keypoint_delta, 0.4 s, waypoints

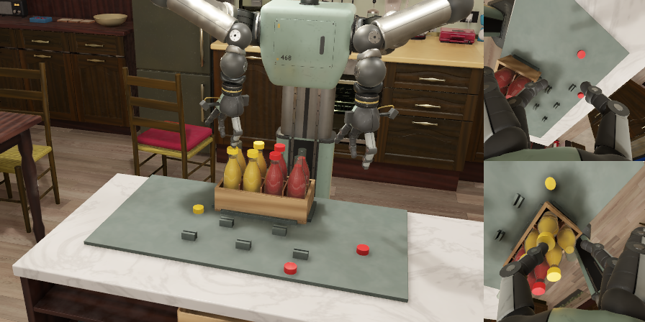R -33 586 1501, -7 99 10, -48 -12 87, 52, tips 0 -36 145, 23 100 131, 0 34 147, -23 99 132. L 323 556 1288, 0 100 0, 24 0 -97, 52, tips 0 36 145, 23 -102 129, 0 -34 147, -23 -102 129. Base. Camera 824, 1 41 91, 100 -1 0

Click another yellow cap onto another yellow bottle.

R497516505501501496497500504t500499500i500503497m500500500r500504497 L499499501502501495500501504t500500501i500500501m500500500r500500500 B500500500
